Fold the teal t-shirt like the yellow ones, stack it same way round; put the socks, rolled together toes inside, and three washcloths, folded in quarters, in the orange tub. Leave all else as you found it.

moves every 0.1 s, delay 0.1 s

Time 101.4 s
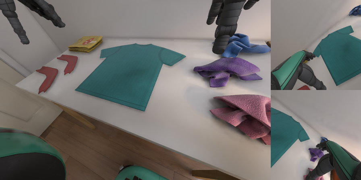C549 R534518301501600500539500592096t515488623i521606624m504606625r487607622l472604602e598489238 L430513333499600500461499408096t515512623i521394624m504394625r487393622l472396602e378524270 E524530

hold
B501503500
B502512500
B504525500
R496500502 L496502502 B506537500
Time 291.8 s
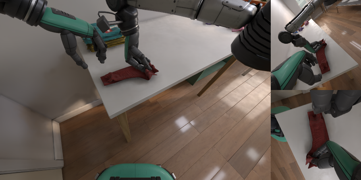C554 R511562327574557464449582525000t515538625i522551626m504550625r487547622l472549610e557513293 L467544316500600500417500445037t515479625i521428625m504427625r488427622l472425609e392548267 E500532

R495496501500498500500
R494497502500498500500
R494498503500497500500
R494499502500497500500
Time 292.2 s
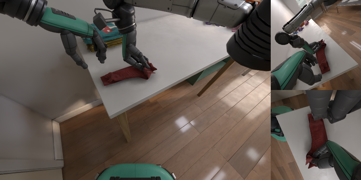C554 R509561328575557466448582523000t515538625i522551626m504550625r487547622l472549610e555513293 L467544316500600500417500445037t515479625i521428625m504427625r488427622l472425609e392548268 E500532

R495501502500498500500
R495502502500498500500
hold
hold
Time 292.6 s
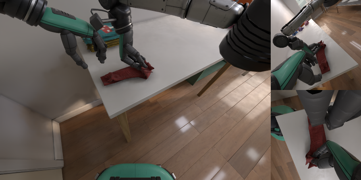C554 R507561329576557469447582521000t515538625i522551626m504550625r487547622l472549610e552513293 L467544316500600500417500445037t515479625i521428625m504427625r488427622l472425609e392548268 E500532

hold
hold
R499499500501500501500t504535482i497482491m500493496r500501500l500502500
R499498500t502518492i498496498m500502499r500507500l499508501
R499497500501500502500t500498498i499508499m500512500r500515500l499514500
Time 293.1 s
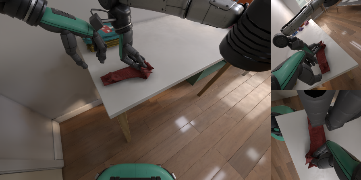C554 R507561329575558469446582522000t515539625i522552626m504551625r487548622l472549610e552513293 L467544316500600500417500445037t515479625i521428625m504427625r488427622l472425609e392548267 E500532

R499497501t500489499i500513500m501512500r500516500l500515500
R498497501501500502500t500486500i500515500m500513501l501510499
R498497500501500502500i500509500m500507501r500506500l501507499
R499497500501500502500t500496500i500502499m500503500
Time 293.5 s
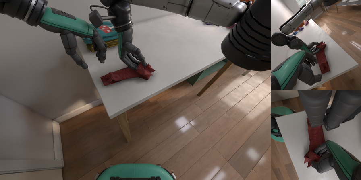C554 R506560329574560470445580523017t515531624i521564626m504563625r487563622l472564610e552513293 L467544316500600500417500445037t515479625i521428625m504427625r488427622l472425609e392548268 E500532

R499498500i500498499
Rt500501500i500498500m500499500
hold
R500499500
hold
